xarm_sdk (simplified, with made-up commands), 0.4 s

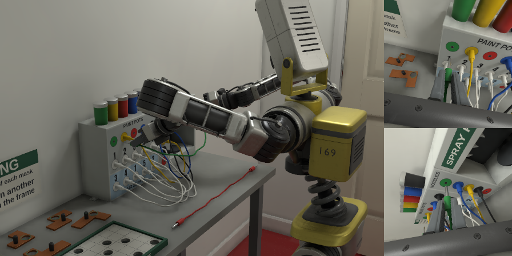R 523 -153 236, 83 44 -33, -2 -58 -81, 13. L 521 159 223, 82 1 -57, 1 -100 0, 13. Base. Camera -439 1338 756, 51 -80 -31, -84 -54 0
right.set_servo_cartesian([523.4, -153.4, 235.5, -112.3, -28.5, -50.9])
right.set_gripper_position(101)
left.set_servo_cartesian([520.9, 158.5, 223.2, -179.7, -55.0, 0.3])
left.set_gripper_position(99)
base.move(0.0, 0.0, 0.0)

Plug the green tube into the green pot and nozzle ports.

right.set_servo_cartesian([552.4, -129.3, 217.2, -111.8, -27.8, -49.5])
right.set_gripper_position(1)
left.set_servo_cartesian([553.2, 158.1, 216.1, -180.0, -54.9, -0.1])
left.set_gripper_position(0)
base.move(0.2, 0.0, 0.0)
